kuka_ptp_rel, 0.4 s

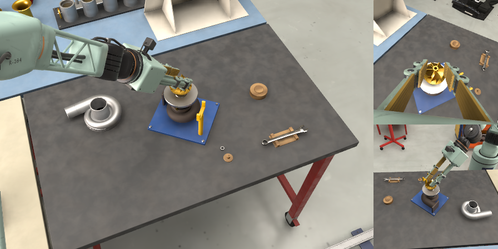R joints 40 23 117 -90 19 -69, 599 -625 208, 25 -64 -72, -93 -37 0, 48. Torso joints 24. Base. Camera -173 -367 1123, 54 -19 -82, -36 -93 -2

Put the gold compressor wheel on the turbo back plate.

PTP_REL {A1 -0.03, A2 1.74, A3 1.17, A4 -8.05, A5 0.22, A6 8.56}
GRIP(38.2)
